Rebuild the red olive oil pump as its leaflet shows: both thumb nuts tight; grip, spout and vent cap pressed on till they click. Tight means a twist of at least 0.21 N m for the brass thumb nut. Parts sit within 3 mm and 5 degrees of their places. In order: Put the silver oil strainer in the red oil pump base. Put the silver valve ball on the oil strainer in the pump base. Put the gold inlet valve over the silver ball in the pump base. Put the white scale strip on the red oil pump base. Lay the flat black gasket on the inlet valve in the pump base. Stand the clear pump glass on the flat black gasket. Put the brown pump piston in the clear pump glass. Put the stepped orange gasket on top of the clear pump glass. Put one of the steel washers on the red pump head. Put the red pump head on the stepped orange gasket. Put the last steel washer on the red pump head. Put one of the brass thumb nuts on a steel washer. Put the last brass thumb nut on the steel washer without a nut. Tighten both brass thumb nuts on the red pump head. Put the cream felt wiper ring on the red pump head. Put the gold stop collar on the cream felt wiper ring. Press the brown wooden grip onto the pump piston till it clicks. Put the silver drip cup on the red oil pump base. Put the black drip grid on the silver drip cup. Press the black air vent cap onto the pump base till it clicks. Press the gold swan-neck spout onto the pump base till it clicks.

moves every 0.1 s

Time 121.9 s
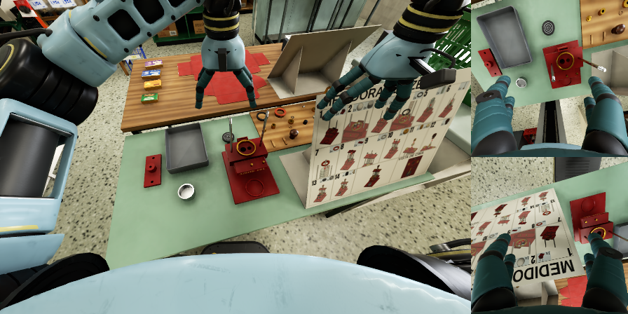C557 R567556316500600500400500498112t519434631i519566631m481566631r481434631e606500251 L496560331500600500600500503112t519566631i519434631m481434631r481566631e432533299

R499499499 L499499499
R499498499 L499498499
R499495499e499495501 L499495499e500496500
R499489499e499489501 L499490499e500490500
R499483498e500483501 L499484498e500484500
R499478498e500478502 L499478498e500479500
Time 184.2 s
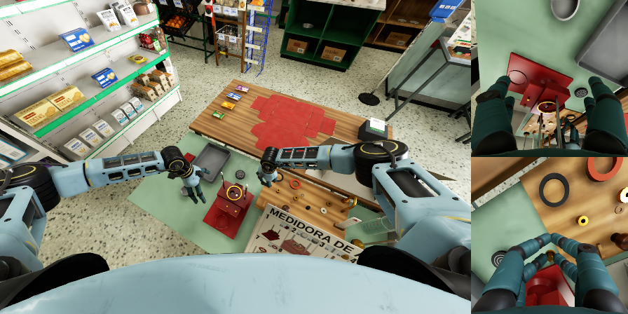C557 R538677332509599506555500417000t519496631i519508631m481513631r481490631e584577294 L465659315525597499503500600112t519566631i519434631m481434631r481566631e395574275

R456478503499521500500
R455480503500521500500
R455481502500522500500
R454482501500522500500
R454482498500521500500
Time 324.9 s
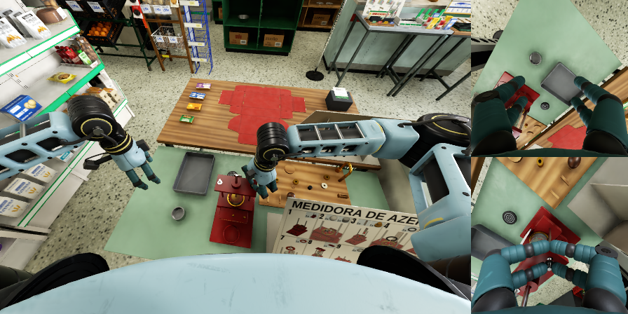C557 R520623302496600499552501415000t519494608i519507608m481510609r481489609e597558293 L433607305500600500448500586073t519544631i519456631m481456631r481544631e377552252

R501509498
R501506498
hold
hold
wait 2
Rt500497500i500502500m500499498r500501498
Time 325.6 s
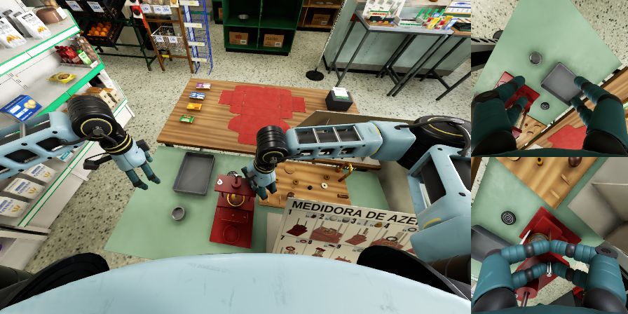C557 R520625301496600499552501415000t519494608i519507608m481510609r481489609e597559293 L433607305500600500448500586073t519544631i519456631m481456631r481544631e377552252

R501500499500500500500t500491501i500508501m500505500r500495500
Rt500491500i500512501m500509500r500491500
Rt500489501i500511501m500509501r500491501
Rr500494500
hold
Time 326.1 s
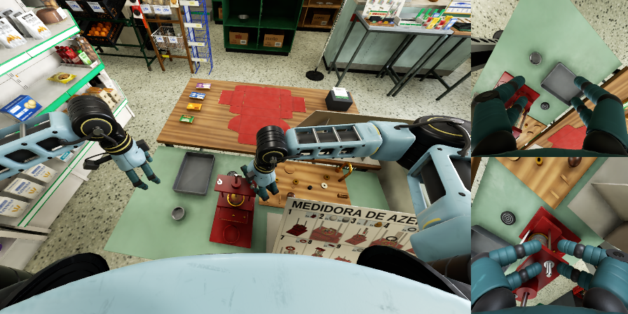C557 R520625302496600499552501415021t519481609i519518609m481519609r481481609e597559293 L433607305500600500448500586073t519544631i519456631m481456631r481544631e377552252

hold
Rm500501500
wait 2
R501492499
R501484499
R502478500500502500500
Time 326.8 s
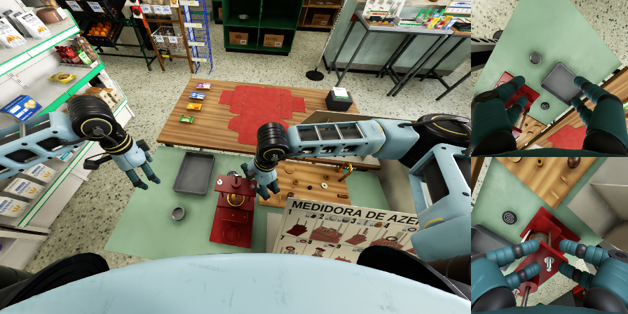C557 R520621302496600499552501415024t519480609i519520609m481520609r481480609e597558293 L433607305500600500448500586073t519544631i519456631m481456631r481544631e377552252

R504476502500504500500
R512477507500508500500
R521480513500513500500
R531485517500518500500
R537491519500521499500
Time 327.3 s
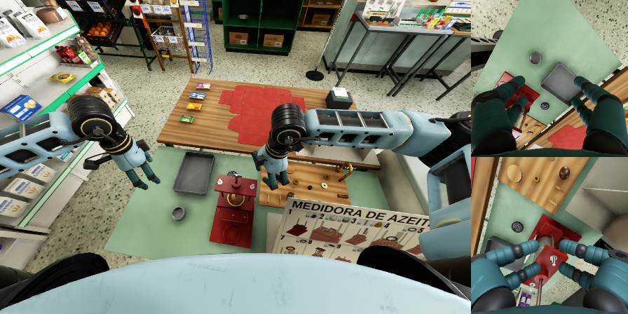C557 R526613306496600499539501408024t519480609i519520609m481520609r481480609e603554290 L433608305500600500448500586073t519544631i519456631m481456631r481544631e377552252

R541498518500522499500
R542504516500522499500
R543509514500522499500e522498476
R543512513500522499500
R542513512500522499500
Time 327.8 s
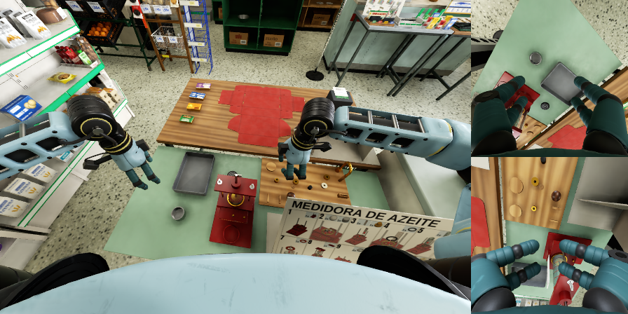C557 R546615314497600500502500400024t519480609i519520609m481520609r481480609e614553279 L433607305500600500448500586073t519544631i519456631m481456631r481544631e377552252

R542515511500522499500
R542516510500522499500
R542517509500522499500
R541517509500522499500
R541517509500522499500
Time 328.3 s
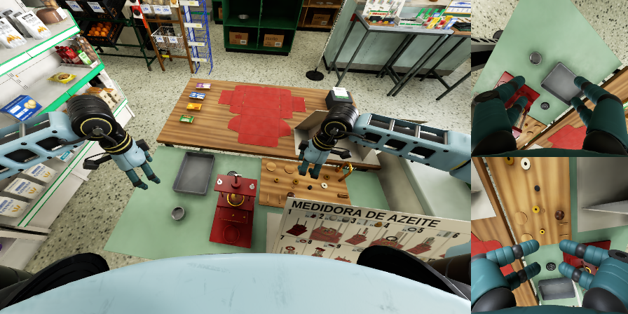C557 R565623319497600501468500405024t519480609i519520609m481520609r481480609e621554268 L433607305500600500448500586073t519544631i519456631m481456631r481544631e377552252

R540517510500521499500
R540518510500521499500
R540518510500522499500
R540517510500522499500
R540517512500522499500
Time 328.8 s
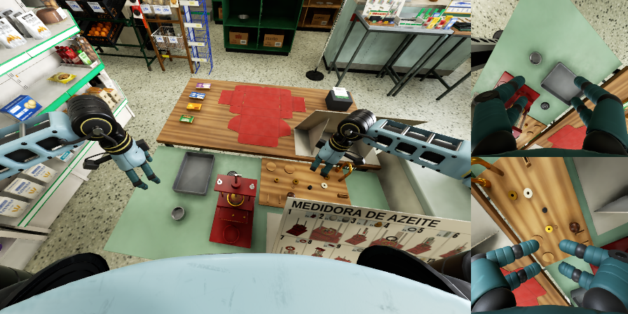C557 R581630324498600500441499419024t519480609i519520609m481520609r481480609e624555262 L433607305500600500448500586073t519544631i519456631m481456631r481544631e377552252

R540517513500522499500
R540516514500522499500
R540516514500522499500
R539515516501522499500e497501507
R538515517501521499500
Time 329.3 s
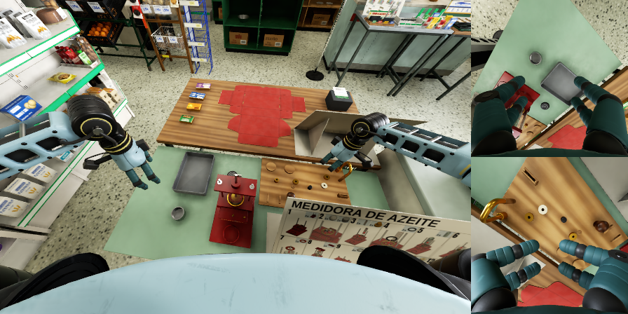C557 R601639332499600500415499447024t519480609i519520609m481520609r481480609e623556263 L433607305500600500448500586073t519544631i519456631m481456631r481544631e377552252

R536514518500521499500 L500500499
R534513517500520499500
R527510515500516499500
R521507511501512499500
R511503506501507499500
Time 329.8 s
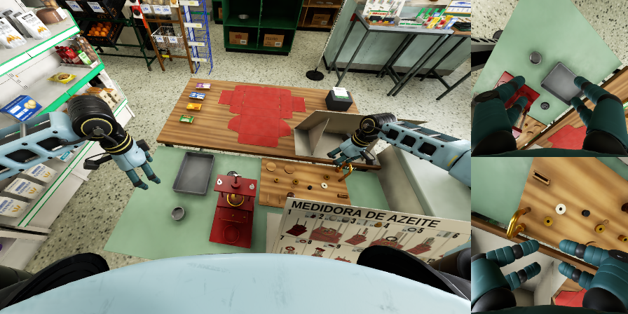C557 R614644338499600500405499470024t519480609i519520609m481520609r481480609e621559268 L433607305500600500448500586073t519544631i519456631m481456631r481544631e377552252

hold
R500499500
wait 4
R499499499
hold
hold
Rt500498503i500502503m500502503r500498503
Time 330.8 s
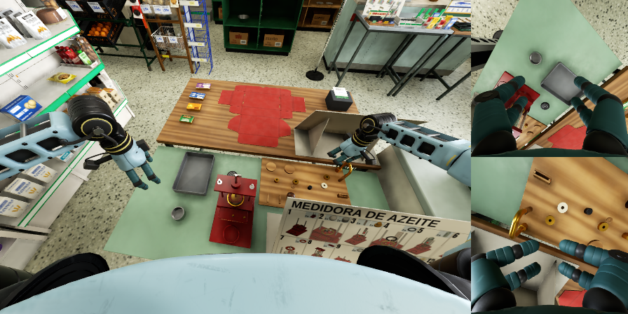C557 R614644339500600500404500472024t519480609i519520609m481520609r481480609e620559268 L433607305500600500448500586073t519544631i519456631m481456631r481544631e377552252

Rt500489513i500511513m500511513r500489513
Rt500474520i500528521m500528521r500472521
Rt500464518i500539519m500539519r500461519
Rt500466509i500535511m500534511r500466511
Ri500520503m500520503r500481503
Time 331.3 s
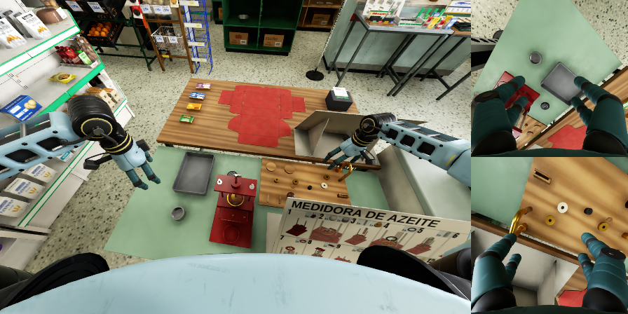C557 R614644339500600500404500472104t519439632i519559632m481559632r481441632e620559268 L433607305500600500448500586073t519544631i519456631m481456631r481544631e377552252

Ri500511499m500510499r500490499
Rr500495499
Rm500503499
Rt500512500i500488500m500489500r500512500
R499499499500499500500i500488500r500513500
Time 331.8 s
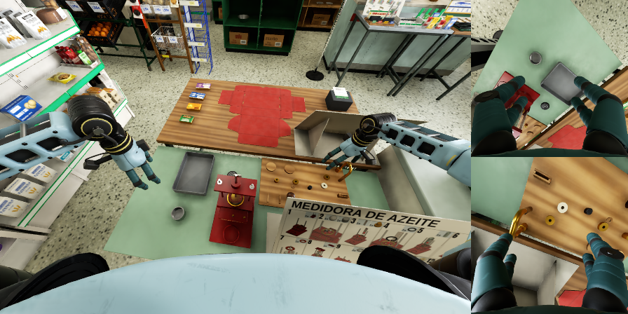C557 R614644339500600500404500472104t519441632i519560632m481560632r481440632e620559268 L433607305500600500448500586073t519544631i519456631m481456631r481544631e377552252

R496506499500498500500t500511500i500489500m500489500r500512500
R491517500500497500500t500510499i500490499m500490499r500510499
R488529501500497500500t500511500i500489500m500490500r500511500
R487537501500497500500t500511500i500489500m500490500r500512500
R491540501t500512500i500488500m500489500r500512500
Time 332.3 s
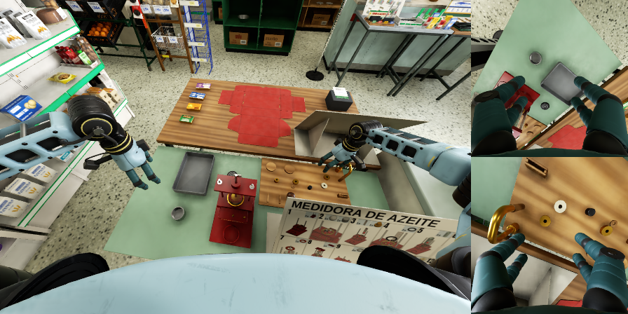C557 R610655340500600499405499468071t519457631i519544631m481545632r481457631e617563272 L433607305500600500448500586073t519544631i519456631m481456631r481544631e377552252

R497540499t500511500i500489500m500489500r500512500
R503535498501499500500t500512500i500489500m500489500r500512500
R507528497t500505500i500490500m500489500r500505500
R509523497t500505500i500495500m500495500r500505500
R508520497i500496500m500495500r500503500
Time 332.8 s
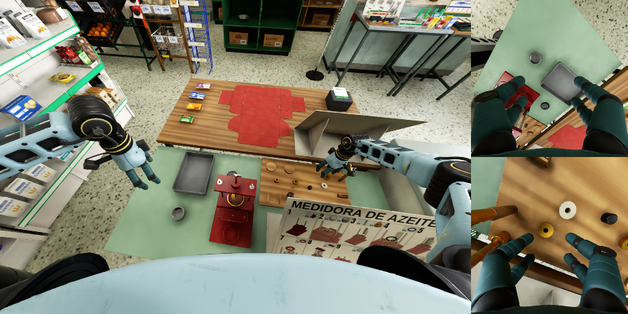C557 R612669339499600500406499467045t519470631i519531631m481532632r481468631e612570276 L433607305500600500448500586073t519544631i519456631m481456631r481544631e377552252

R506518498t500505499i500495499m500495499r500507499
R504516499t500501500i500499500m500499500r500501500
R502512499i500499500m500499500r500501500
Rr500499500
R500502499t500499500
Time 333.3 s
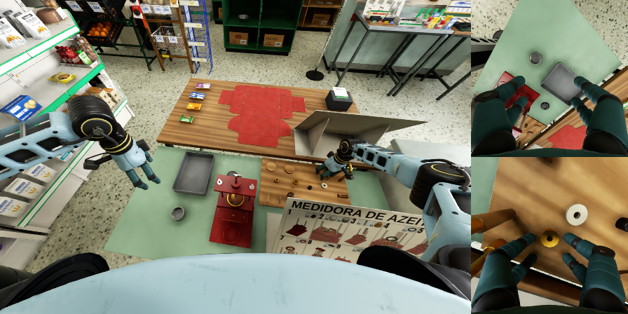C557 R614675339499600500406499467041t519472631i519529631m481529631r481471631e609574277 L433607305500600500448500586073t519544631i519456631m481456631r481544631e377552252

hold
hold
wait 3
R499499499t500512500i500488500m500487500r500512500
R499499499500499500500
Rt500512500i500488500m500488500r500512500
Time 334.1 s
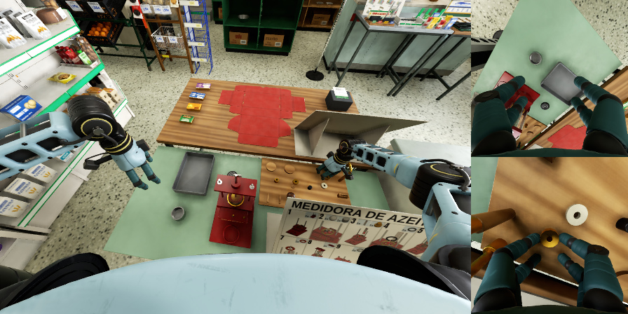C557 R614675339500600500406500466024t519480631i519521632m481519632r481480631e609575277 L433607305500600500448500586073t519544631i519456631m481456631r481544631e377552252

R500499499500500500500t500503499i500495499m500495499r500504499
Rt500506497i500489496m500491496r500508497
Rt500511495i500482492m500485493r500514494
Rt500512495i500480492m500485493r500515494
Rt500514495i500480492m500488495r500512495
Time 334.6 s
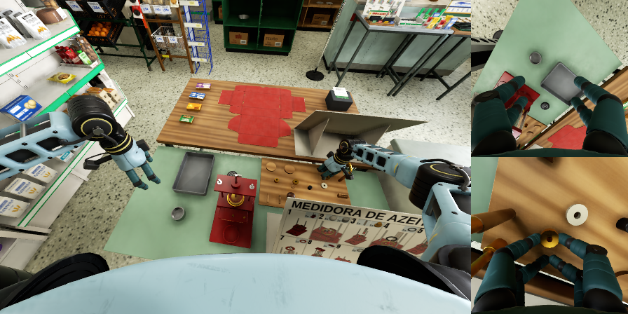C557 R614675339499600500406500466021t519482630i519519631m481506626r481493627e609575277 L433607305500600500448500586073t519544631i519456631m481456631r481544631e377552252

Ri500480492m500493497r500507497
R500498499
R500495499
R499491499
R499489499
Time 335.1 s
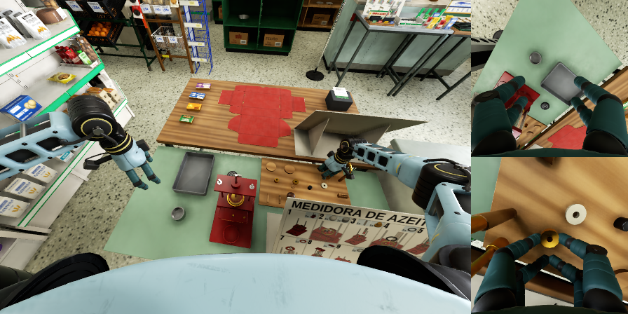C557 R614674339500600500406500466021t519482630i519519631m481505626r481493627e610574277 L433607305500600500448500586073t519544631i519456631m481456631r481544631e377552252

R500489499
R500492499
hold
hold
hold
R494490499
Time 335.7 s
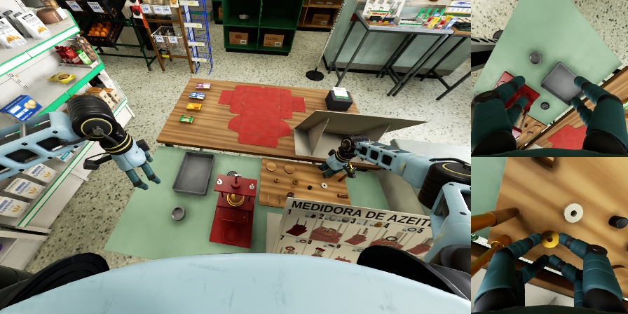C557 R614671339500600500406500466021t519482630i519519631m481505626r481493627e611572276 L433607305500600500448500586073t519544631i519456631m481456631r481544631e377552252

R487482500
R479474501
R472472502500498500500
R463468503500496500500
R454466503499495500500e501485505
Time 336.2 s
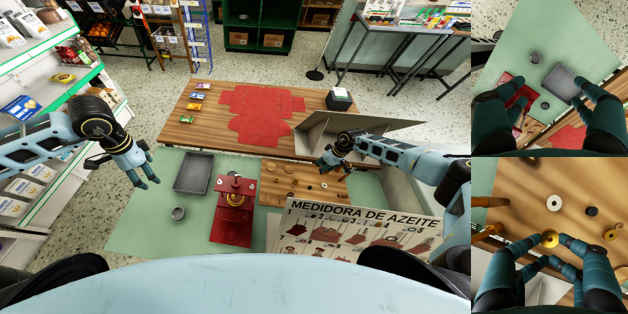C557 R604661340500600501407500464021t519482630i519519631m481505626r481493627e614567275 L433607305500600500448500586073t519544631i519456631m481456631r481544631e377552252

R448465502499494500500e499484507
R446465501499494500500
R445466499500494501500
R444467498500494501500
R443468497500493501500
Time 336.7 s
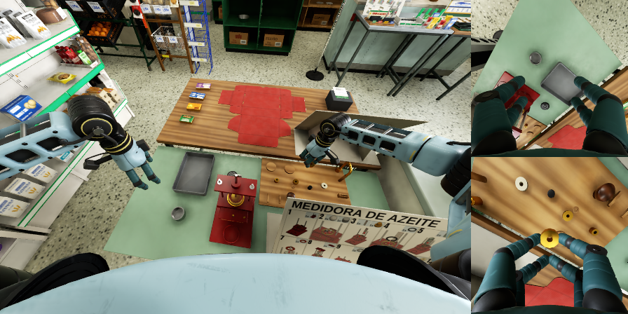C557 R581646341500600501410500456021t519482630i519519631m481505626r481493627e614561278 L433607305500600500448500586073t519544631i519456631m481456631r481544631e377552252

R443469496499493500500
R443470494499494500500
R443470493499494501500
R444470491500494501500
R444470489500494501500e479490521
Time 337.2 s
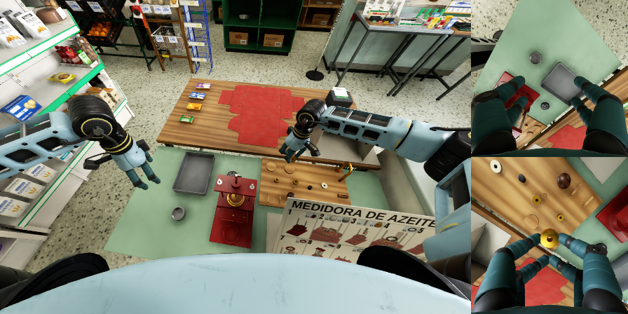C557 R555632338500600500415500448020t519482630i519519631m481505626r481493627e608558285 L433607305500600500448500586073t519544631i519456631m481456631r481544631e377552252

R444471487500494500500
R444471486499493500500
R444472485499493500500
R444473484500494501500
R445474482500494501500
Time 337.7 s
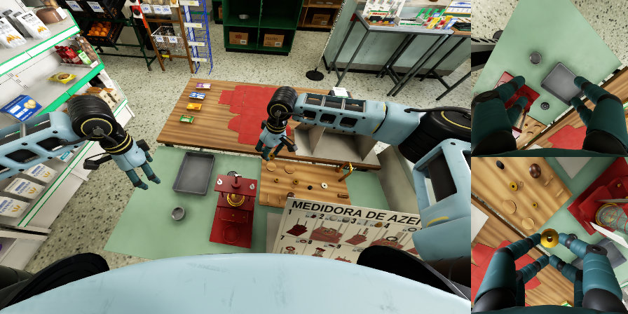C557 R530620332501600500420501439020t519482630i519519631m481505626r481493627e596554295 L433607305500600500448500586073t519544631i519456631m481456631r481544631e377552252

R446475479500494501500
R446476477500495501500
R445478475500496501500
R445481473
R446484471
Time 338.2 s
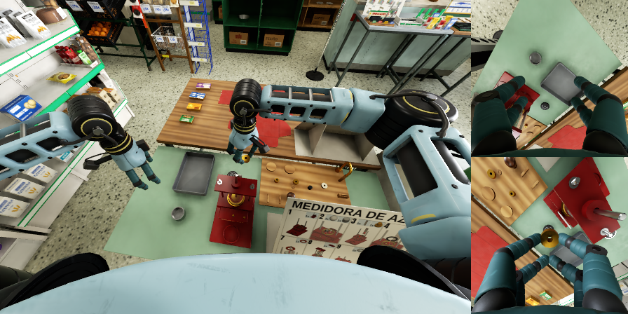C557 R505609322500600500425500434020t519482630i519519631m481505626r481493627e579551302 L433607305500600500448500586073t519544631i519456631m481456631r481544631e377552252

R449490469t500512496i500479491
R453495468
R463501472
R473504478
R486504487
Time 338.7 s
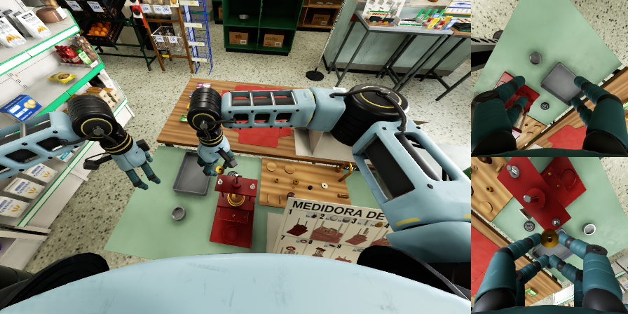C557 R486608310500600500425500434020t519482630i519519631m481505626r481493627e562551304 L433607305500600500448500586073t519544631i519456631m481456631r481544631e378552252

R495501494
hold
R501499499
R501499499500500500500
hold
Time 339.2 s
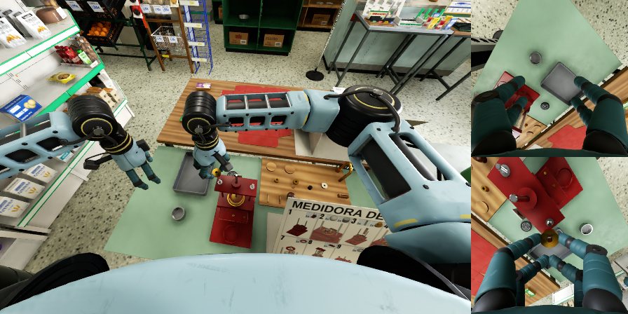C557 R484608309500600500425500434020t519482630i519519631m481505626r481493627e561551304 L433607305500600500448500586073t519544631i519456631m481456631r481544631e377552252

hold
hold
hold
R503500499
hold
hold
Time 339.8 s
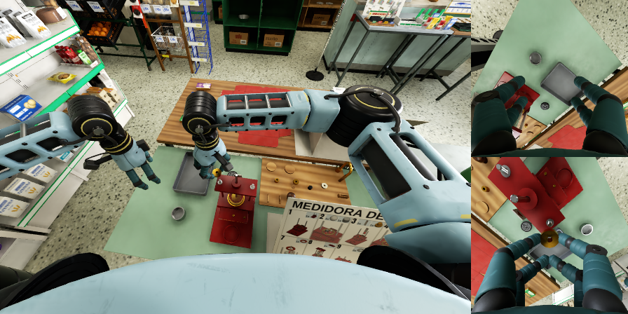C557 R484608309500600500425500434020t519482630i519519631m481505626r481493627e561551304 L433607305500600500448500586073t519544631i519456631m481456631r481544631e377552252

hold
R504504496
R506509493
R507512492
R506512494
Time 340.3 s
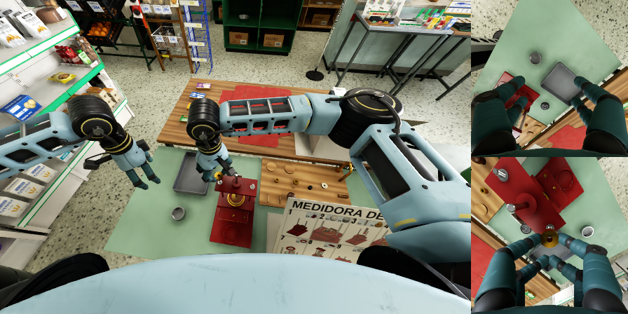C557 R485611307500600500425500434020t519482630i519519631m481505626r481493627e562553304 L433607305500600500448500586073t519544631i519456631m481456631r481544631e377552252

R504508496
hold
hold
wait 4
R501502499
R500503499
